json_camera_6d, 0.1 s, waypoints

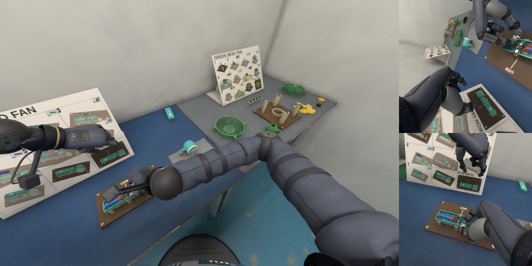R -221 200 440, -43 79 44, -51 -61 60, 0, tips 15 37 124, 16 56 126, 7 45 65, -10 42 58, -22 41 52. L -335 54 478, -17 32 93, -92 28 -27, 29, tips 15 -16 124, 15 -77 125, 6 -44 74, -10 -40 66, -22 -39 59. Base. Camera 504, 0 -70 -72
{"right": {"position": [-0.221, 0.200, 0.440], "rotation": [-0.747, -0.035, -0.664, -0.508, -0.614, 0.604], "gripper": 0.000, "thumb": [0.015, 0.037, 0.124], "index": [0.016, 0.056, 0.126], "middle": [0.007, 0.045, 0.065], "ring": [-0.010, 0.042, 0.058], "little": [-0.022, 0.041, 0.052]}, "left": {"position": [-0.335, 0.054, 0.478], "rotation": [0.346, 0.905, -0.249, -0.922, 0.279, -0.270], "gripper": 0.029, "thumb": [0.015, -0.016, 0.124], "index": [0.015, -0.077, 0.125], "middle": [0.006, -0.044, 0.074], "ring": [-0.010, -0.040, 0.066], "little": [-0.022, -0.039, 0.059]}, "base": [0.000, 0.000, 0.000]}

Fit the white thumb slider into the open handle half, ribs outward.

{"right": {"position": [-0.222, 0.200, 0.441], "rotation": [-0.747, -0.035, -0.664, -0.508, -0.614, 0.604], "gripper": 0.000, "thumb": [0.015, 0.044, 0.122], "index": [0.017, 0.049, 0.123], "middle": [0.007, 0.045, 0.064], "ring": [-0.010, 0.041, 0.059], "little": [-0.021, 0.041, 0.053]}, "left": {"position": [-0.335, 0.054, 0.478], "rotation": [0.338, 0.908, -0.247, -0.926, 0.273, -0.262], "gripper": 0.028, "thumb": [0.015, -0.016, 0.124], "index": [0.015, -0.076, 0.125], "middle": [0.007, -0.044, 0.074], "ring": [-0.010, -0.040, 0.066], "little": [-0.021, -0.039, 0.058]}, "base": [0.000, 0.000, -0.001]}
